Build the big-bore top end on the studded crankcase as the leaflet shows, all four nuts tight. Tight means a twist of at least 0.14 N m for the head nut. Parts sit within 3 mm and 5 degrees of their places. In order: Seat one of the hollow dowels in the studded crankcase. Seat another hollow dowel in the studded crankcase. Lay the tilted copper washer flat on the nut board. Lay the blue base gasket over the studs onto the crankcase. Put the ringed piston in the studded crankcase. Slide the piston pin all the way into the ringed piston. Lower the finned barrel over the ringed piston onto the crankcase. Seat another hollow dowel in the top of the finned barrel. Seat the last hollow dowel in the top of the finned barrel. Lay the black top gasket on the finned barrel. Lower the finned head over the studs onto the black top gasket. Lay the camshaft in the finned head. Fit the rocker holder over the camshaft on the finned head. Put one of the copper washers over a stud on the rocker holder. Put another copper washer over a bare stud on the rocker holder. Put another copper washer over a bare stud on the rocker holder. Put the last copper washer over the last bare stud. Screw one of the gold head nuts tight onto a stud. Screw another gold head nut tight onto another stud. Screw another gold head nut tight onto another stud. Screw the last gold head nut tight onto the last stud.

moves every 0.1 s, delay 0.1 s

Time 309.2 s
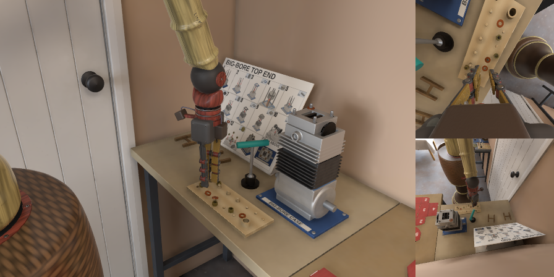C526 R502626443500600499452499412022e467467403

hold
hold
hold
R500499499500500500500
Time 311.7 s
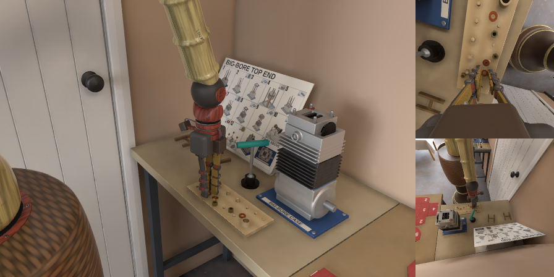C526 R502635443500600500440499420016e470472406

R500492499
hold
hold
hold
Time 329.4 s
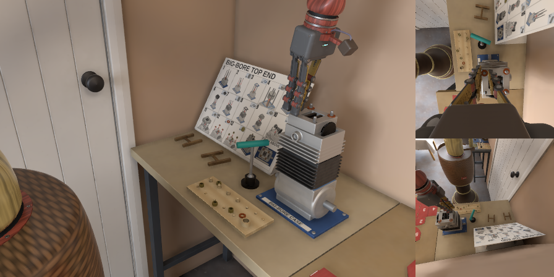C526 R554571436489598515582500558016e480453379

hold
hold
hold
hold
R495489498500501500524
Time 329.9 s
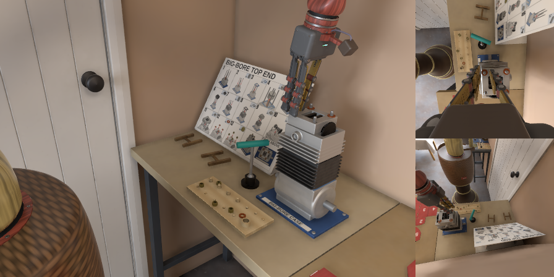C526 R554571436489598515582500558024e480453379

R488481497499504500500
R470484493498512500500
R452494489496522501500
R442504486495528502500
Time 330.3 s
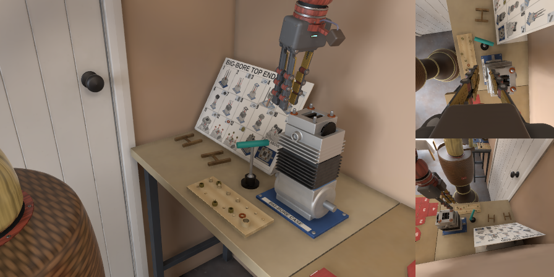C526 R545566434490598515589502546033e474447377

R443514486495530503500
R458534489495530504500
R475551494495531505500
R490562498496531506500
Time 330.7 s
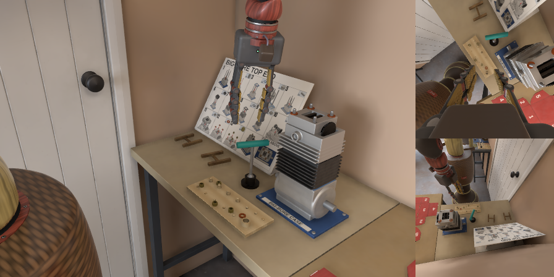C526 R523580428493599511600508496048e463443376

R498563499497531506500
R500562498498531506500
R499560498498530505500
R499557498499529504500
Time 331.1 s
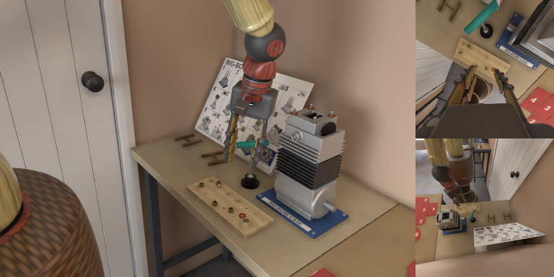C526 R523605428488599510589515456048e473453382

R500552499500526504500
R500541499500517503500
R501528499501509501500
R500513499
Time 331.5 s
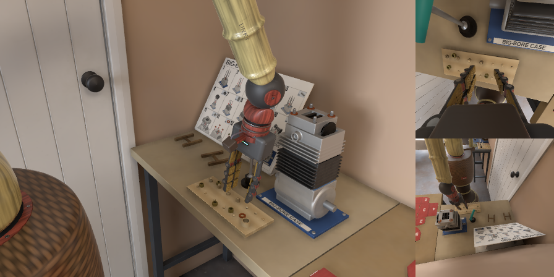C526 R523626428486598513569519430048e484468388

hold
hold
R499498500
hold
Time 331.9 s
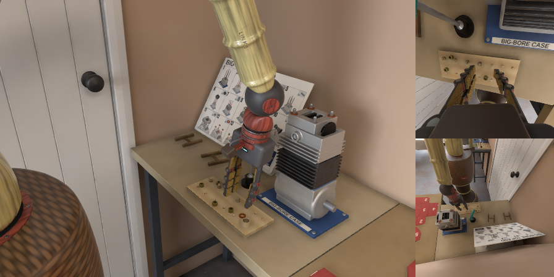C526 R523628428487598514568519429048e486470388

hold
R500499500
R500499500
hold
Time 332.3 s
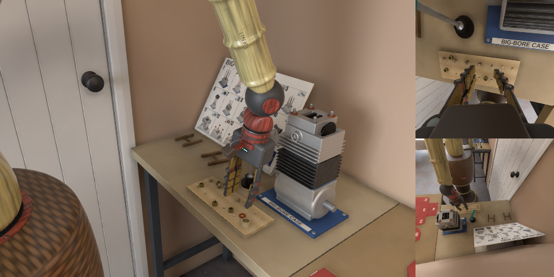C526 R523628428487598514568519429048e486471388

hold
R499502500501500501500
R499506500502500502500
R499509499502500502500
R500509499
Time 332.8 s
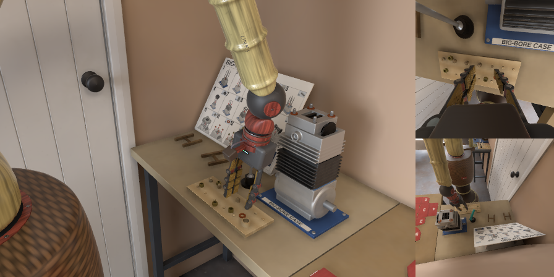C526 R523631428485598515568521430048e488473388

R499505499
hold
hold
R498498500
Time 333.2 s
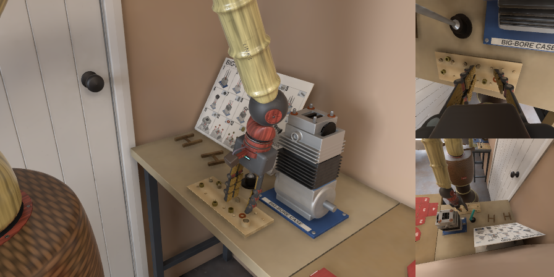C526 R523633428485598516568522430048e488474388

R498497500
hold
R499498499
R495499495
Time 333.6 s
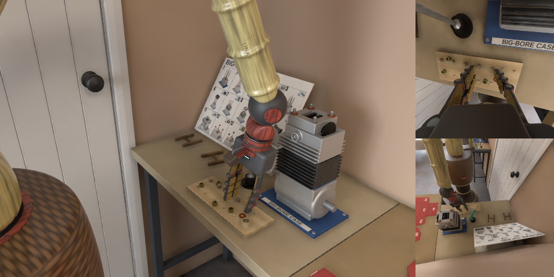C526 R523632428485598516568522430048e488474388

R491499491
R489498490
R489498490
R490498490
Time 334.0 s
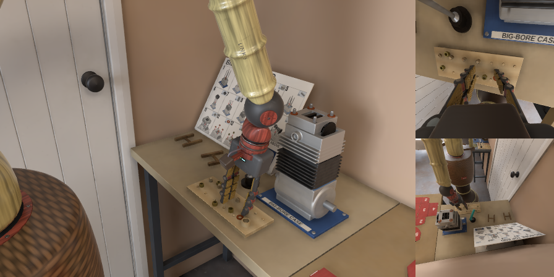C526 R520632425485598516568522430048e487473387

R491497491500499500478
R494490494499498500500
R498484497499494499500
R500486497497481496500
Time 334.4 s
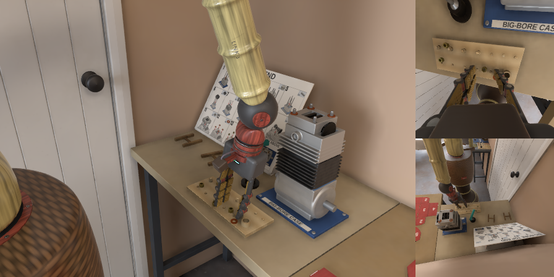C526 R517631422484598515569522431048e485470385

R499493493495467493500
R499498491494460490500
R499499491496458489500
R499500491498458488500
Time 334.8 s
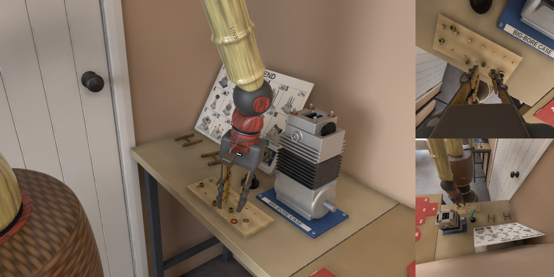C526 R517628419492600503596509472026e480466388

R499501491499458488500
R499502491501459489500
R499503492503461490500
R500503494503469492500
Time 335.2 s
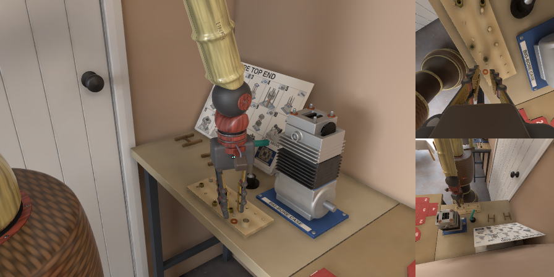C526 R517629415507600503594492534026e476464387

R500502495502477494500
R500500497501488496500
hold
R499498499500500500500
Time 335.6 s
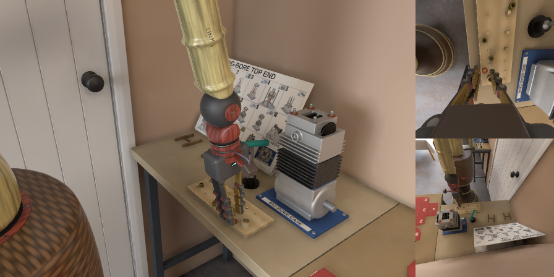C526 R517630414513599509579484559026e476464385

hold
hold
hold
hold
hold
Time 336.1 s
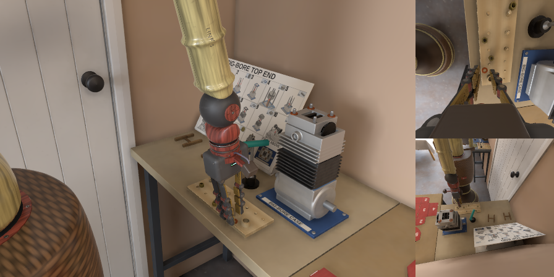C526 R517630414513599509579485559026e476464385

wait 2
R499505500501499500500
R500511500
R500511499
R500507500
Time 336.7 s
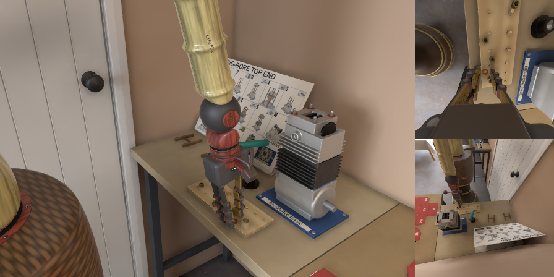C526 R517633414513599509579484559026e478466386

R499503499
R498501498
R497500497
R496500497
